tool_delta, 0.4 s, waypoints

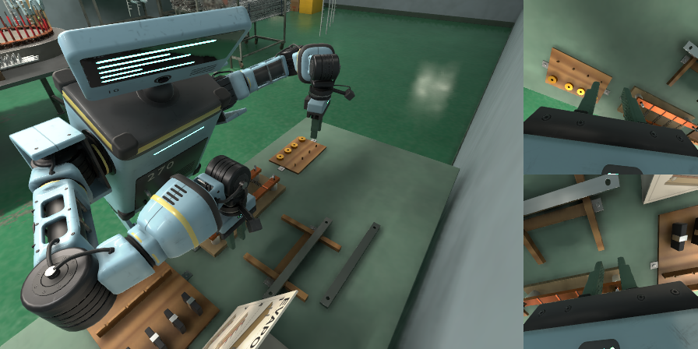R -75 573 426, 0 100 0, -62 0 -78, 26. L 170 490 797, 0 100 0, -40 0 -92, 40. Base. Camera 674, -1 65 76, 100 2 0

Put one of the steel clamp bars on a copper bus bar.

R538465484500500446503 L500500500 B500500500
